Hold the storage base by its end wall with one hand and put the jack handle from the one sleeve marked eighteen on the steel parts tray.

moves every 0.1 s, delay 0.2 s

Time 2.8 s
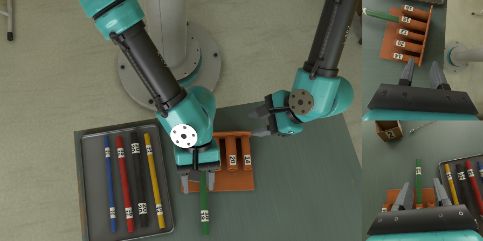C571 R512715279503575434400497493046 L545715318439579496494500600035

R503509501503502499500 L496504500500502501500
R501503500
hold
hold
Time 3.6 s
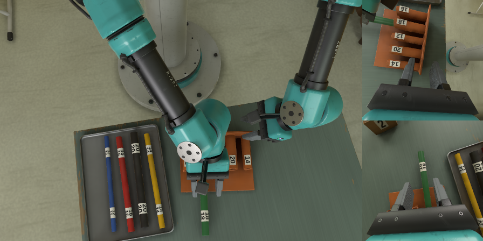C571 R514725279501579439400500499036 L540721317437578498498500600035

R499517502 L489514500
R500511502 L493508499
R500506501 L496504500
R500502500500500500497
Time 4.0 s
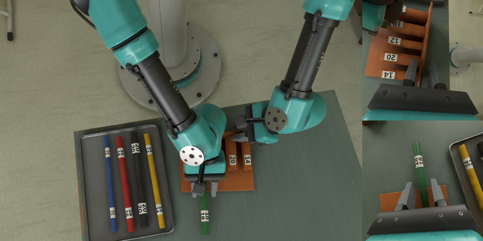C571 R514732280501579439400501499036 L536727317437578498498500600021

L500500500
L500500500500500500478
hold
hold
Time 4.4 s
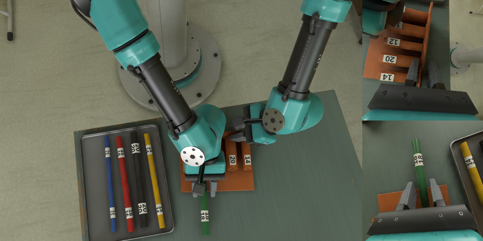C571 R514733280501579439400501499033 L535727318437578498498500600017

hold
hold
hold
hold
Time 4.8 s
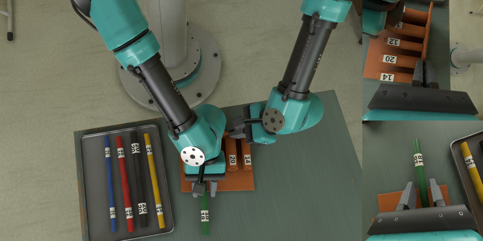C571 R514732280501579439400501499033 L535727317437578498497500600004

hold
R500500500500500500467
hold
hold
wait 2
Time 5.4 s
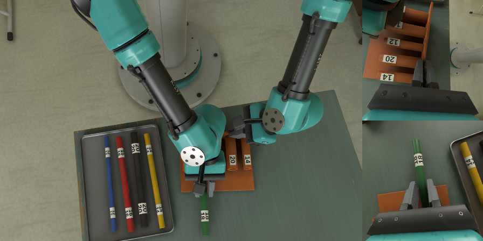C571 R514732280501579439400500499018 L535727317437578498497501600004

hold
R500500496
R500500491
R501500484
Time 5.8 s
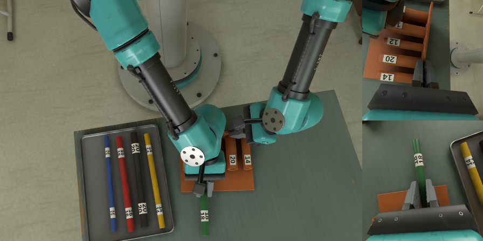C571 R514732279501579439400500499017 L535727317437578498497501600004

R502500477
R502500469
R501500463
R501500464
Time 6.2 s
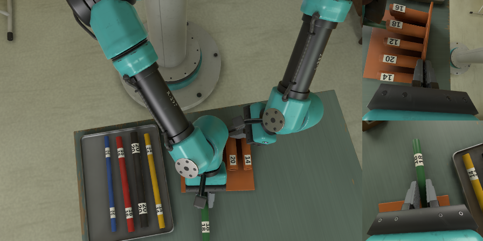C571 R514733269501579439400500499017 L535727317437578498497501600004

R501499469
R500495477
R498488485
R491481494
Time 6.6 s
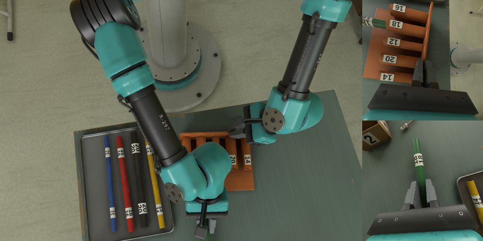C571 R514732256501579439400500499017 L535727317437578498498501600004

R480475502
R469474509
R461479514500499500500
R456486517500498500500
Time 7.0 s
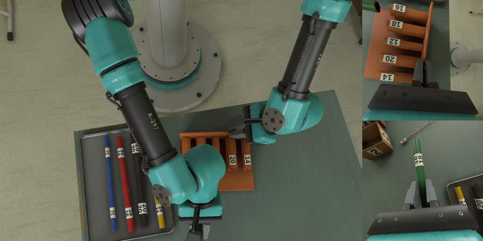C571 R506722256501579439400501499017 L535727317438578498498501600004

R455491518500497500500
R453494518501497500500
R454498517501497500500
R453500517500496501500
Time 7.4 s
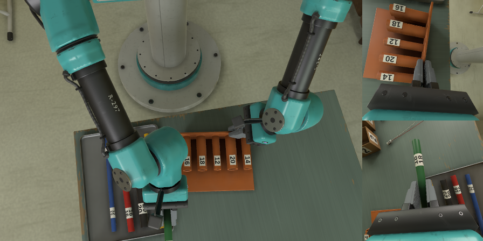C571 R484717265504579438400501495017 L535727318438578498498501600004

R454502517500496501500
R454503517501497500500
R453506516501498500500
R454509515500498500500
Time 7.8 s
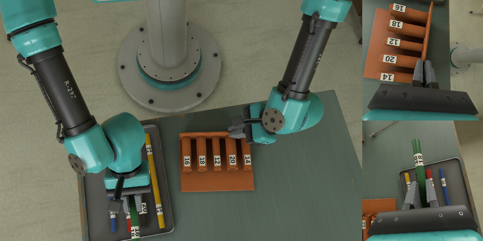C571 R466718272506579439401500490017 L535727318438578498498501600004

R457512515500498500500
R465514512
R478515507
R490512503
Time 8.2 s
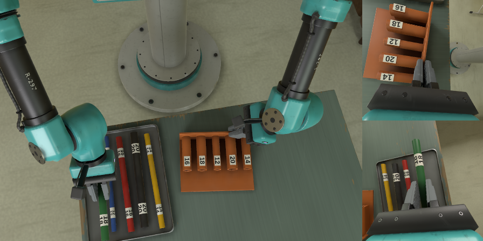C571 R448723278508579439401500487017 L535727318438578498498501600004

R497506502
hold
R500500500
hold
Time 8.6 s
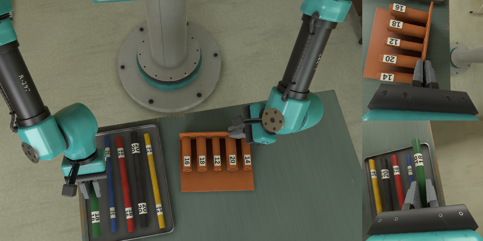C571 R446727279508579439401500487017 L535727318438578498498501600004

R500503500
R500510500500499500500
R500515500
R500515500
R500512500
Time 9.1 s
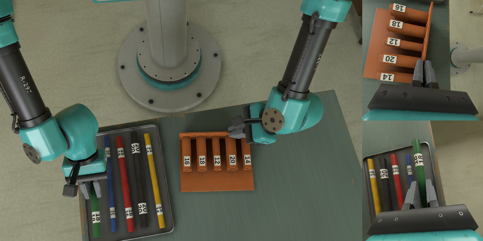C571 R446730279508579439401500486017 L535727317438578498498501600004

R500509500
R500507500
R500505500
R500504500500500500510
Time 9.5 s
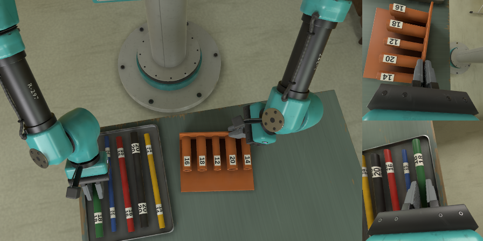C571 R446735279509579439401500486017 L535727317438578498498501600004

hold
hold
hold
hold
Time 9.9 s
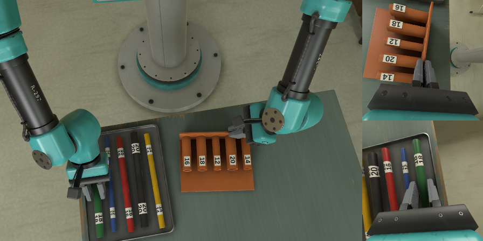C571 R445736279509579439401500486027 L535727318438578498498501600004

hold
R500494500 L500500500500500500525
R500485501 L501499500500500500535
R500475503 L505494500
R499469506500500500514 L511486500500500500532
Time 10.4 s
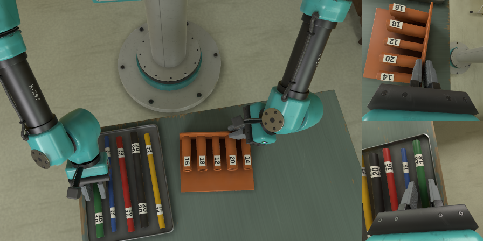C571 R445733279508579439401500486027 L535727318438578498498501600018

R498466510 L516476501
R498465512500500500527 L519469501500500500524
R498467515 L520466501
R498472516500500500523 L518467500
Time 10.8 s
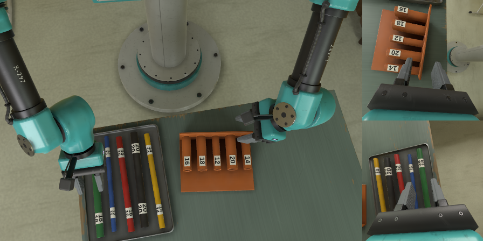C571 R445718283508579439401500486046 L542718318438578498498501600054

R498480513 L512474500
R499487509 L507483500
L503491500
R500498501
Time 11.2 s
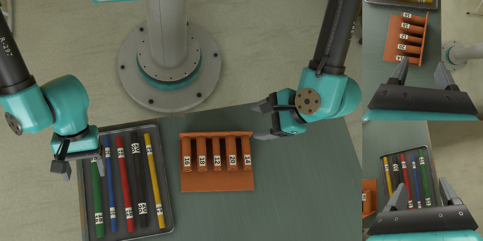C571 R444709289508579439401500487069 L548706318438578498498501600060

hold
hold
hold
hold
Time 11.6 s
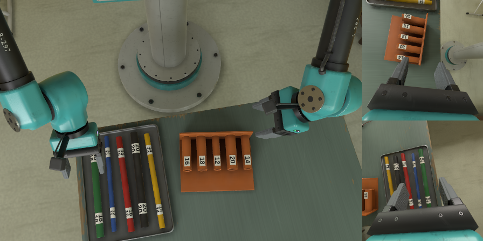C571 R444708289508579439401500487069 L548706318438578498498501600060

hold
hold
hold
hold
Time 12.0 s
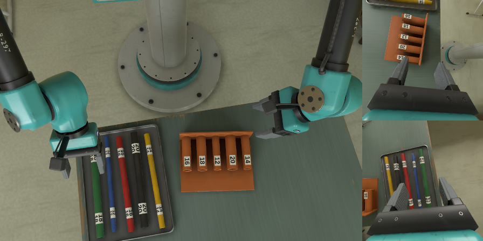C571 R444708289508579439401500487069 L548706318438578498498501600060

done
